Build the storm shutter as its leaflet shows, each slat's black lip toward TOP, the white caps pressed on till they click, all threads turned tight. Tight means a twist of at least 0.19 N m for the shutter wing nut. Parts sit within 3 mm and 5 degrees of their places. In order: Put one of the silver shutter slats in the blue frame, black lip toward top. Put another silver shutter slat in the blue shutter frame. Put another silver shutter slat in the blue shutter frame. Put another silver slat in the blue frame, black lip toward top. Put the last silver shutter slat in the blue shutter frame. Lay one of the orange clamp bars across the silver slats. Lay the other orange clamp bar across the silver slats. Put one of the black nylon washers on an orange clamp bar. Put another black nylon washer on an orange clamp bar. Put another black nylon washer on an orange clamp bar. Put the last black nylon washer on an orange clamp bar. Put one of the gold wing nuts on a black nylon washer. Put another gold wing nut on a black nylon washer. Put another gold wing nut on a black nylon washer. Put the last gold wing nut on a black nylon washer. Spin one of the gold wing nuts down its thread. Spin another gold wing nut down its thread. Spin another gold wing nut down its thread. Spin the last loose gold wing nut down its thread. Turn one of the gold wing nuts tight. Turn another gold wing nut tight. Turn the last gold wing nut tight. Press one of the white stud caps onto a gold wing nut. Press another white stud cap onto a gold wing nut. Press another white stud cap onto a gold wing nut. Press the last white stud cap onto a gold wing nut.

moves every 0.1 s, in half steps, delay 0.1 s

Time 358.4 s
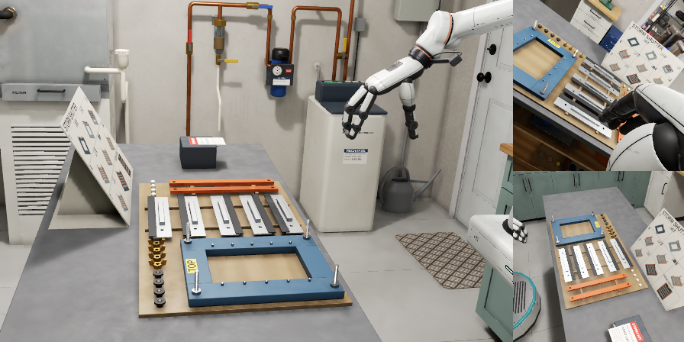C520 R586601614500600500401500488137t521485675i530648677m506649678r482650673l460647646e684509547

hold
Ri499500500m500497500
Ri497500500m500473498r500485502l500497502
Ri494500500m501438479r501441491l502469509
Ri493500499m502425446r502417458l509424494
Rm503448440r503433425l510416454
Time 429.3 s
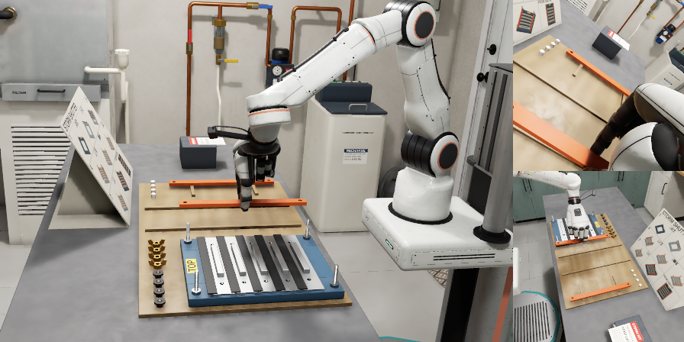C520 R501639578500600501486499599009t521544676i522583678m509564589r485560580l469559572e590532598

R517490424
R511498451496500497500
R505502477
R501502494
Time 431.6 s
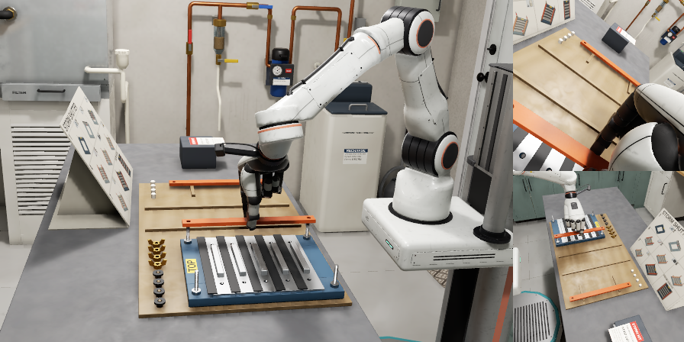C520 R505642560500600501482499598009t521544676i522583678m509564589r485560580l469559572e588535590

hold
hold
hold
R502502502
R502508502
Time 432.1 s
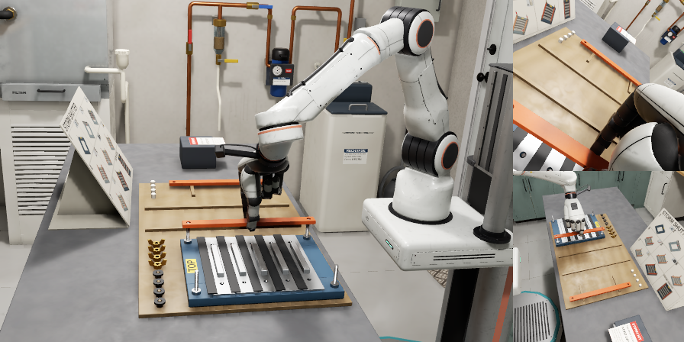C520 R505643560500600501482499598009t521544676i522583678m509564589r485560580l469559572e588535590

R502516502
R500522502
R502524502
R502520502
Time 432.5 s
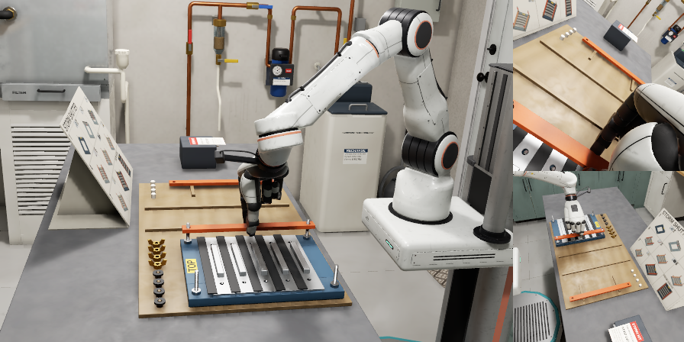C520 R505647560500600501482499598009t521544676i522583678m509564589r485560580l469559572e586536589

R502512502
R502504502
hold
hold
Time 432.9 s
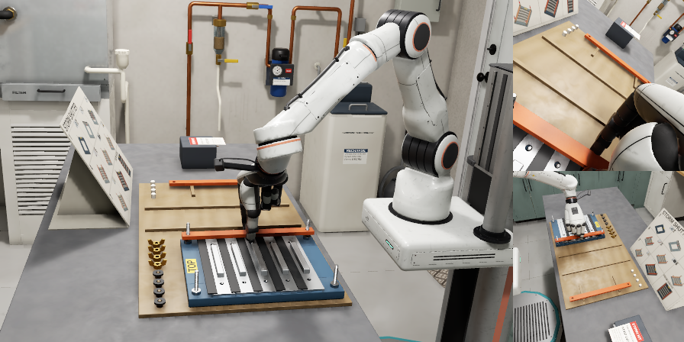C520 R505650560500600501482499598008t521544676i522583678m509564589r485560580l469559572e586537589

R502502502t502510498i502490497
Rt499500500i500499500
Rt500499500i500501500
Rt500498500i500501500
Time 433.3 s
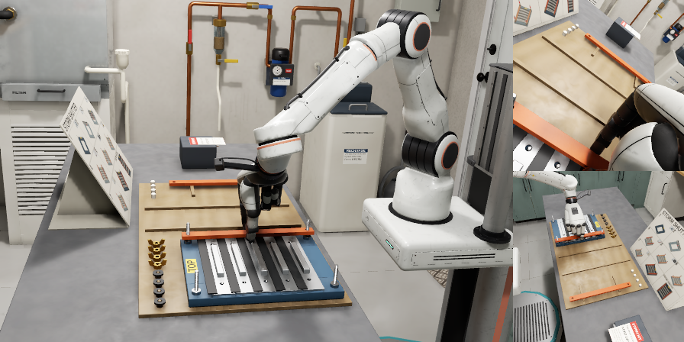C520 R505650560500600500482500598010t521544676i522585679m509564589r485560580l469559572e586537589

Rt501497500i500501499
Rt500496500i499502499
Rt500491500i498510499m500498504r500500504l501498504
Rt500490501i499508500m500496506r500498505l500498504
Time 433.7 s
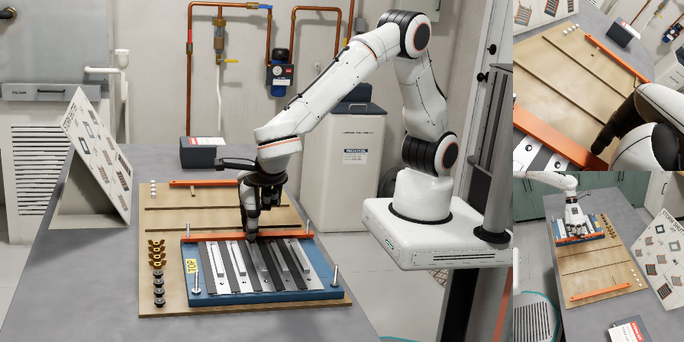C520 R505650560500600500482500598012t521542676i522587678m509564589r485560580l469559572e586537589

Rm500501508r501496506l501497508
Rt500500501m500500505r500498507l501499505
R501494504t501500500i500501500m500500503r500500506l501500504
R501486506m499500503r500501505l500500502
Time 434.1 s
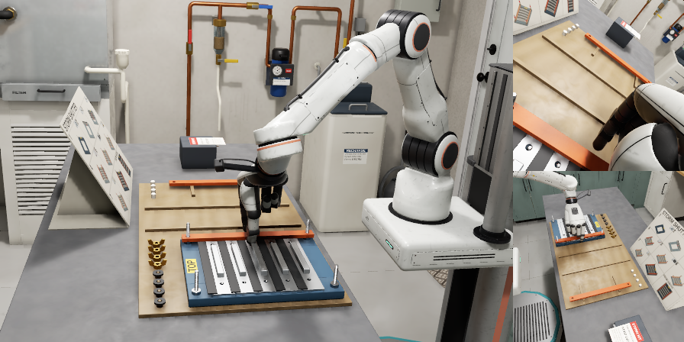C520 R505650560500600501482499598023t521534677i521595678m510561598r486557590l469556581e586537589

R497476520t500501500i500501500m499500503r500500503l500500502
R492468541t500502500m500500503r500500503l500500502
R489466567m500500503l501500502
R484468589m500500503r500500501
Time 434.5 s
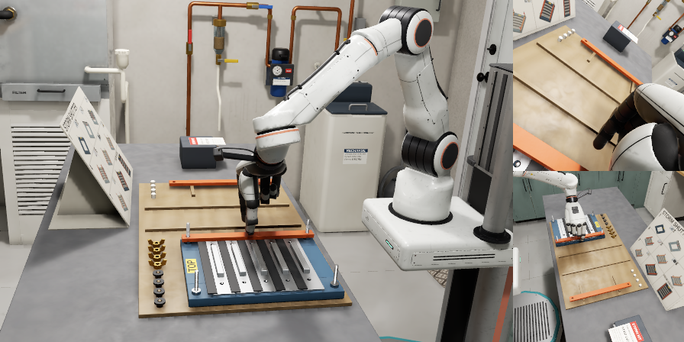C520 R503644568500600500482500598022t522536677i522597678m509561602r486557594l469556583e588533594

R482474600m500500503l501499501
R481478606m500501503
R481482606
R481484606
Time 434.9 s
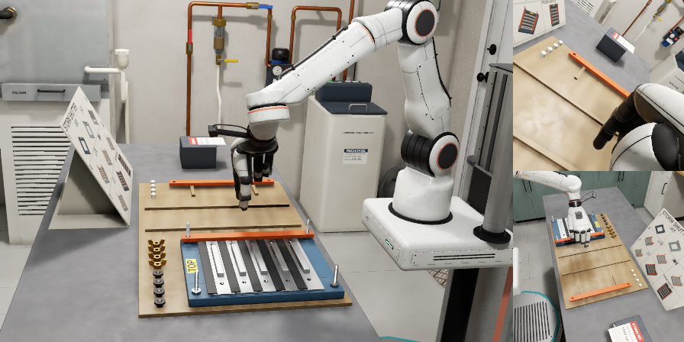C520 R498639590500600499482501598022t522536677i522597678m509562605r486557594l470555584e592529604

R479488608
R479494606
R479500606
R481502606
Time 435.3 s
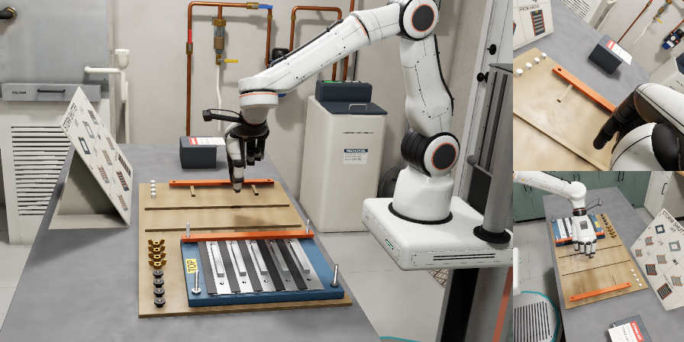C520 R493638614501600499482501598022t522536677i522597678m509562605r486557594l470555584e594528611

R481506606
R479510606
R480514604
R480516604
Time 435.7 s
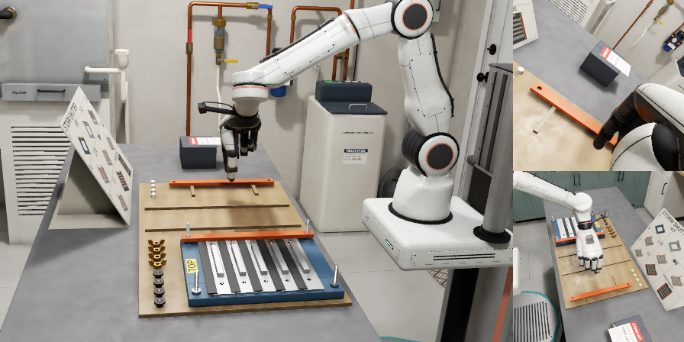C520 R488640637501600499482501598022t522536677i522597678m509562605r486557594l470555584e592528616

R480518598
R483520582
R488520559
R496518532
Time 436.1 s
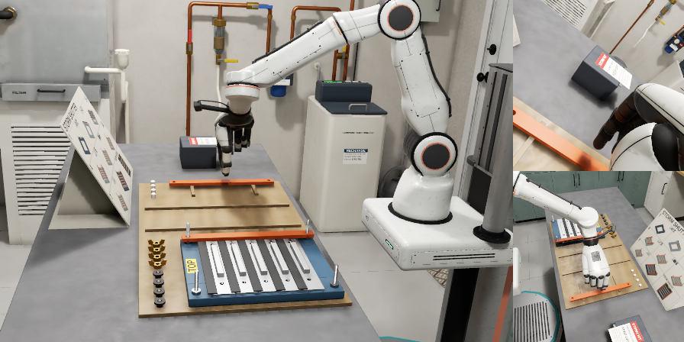C520 R484645655501600499482501598022t522536677i522597678m509562605r486557594l470555584e587530620

R498512514
hold
hold
R502498500500500500500
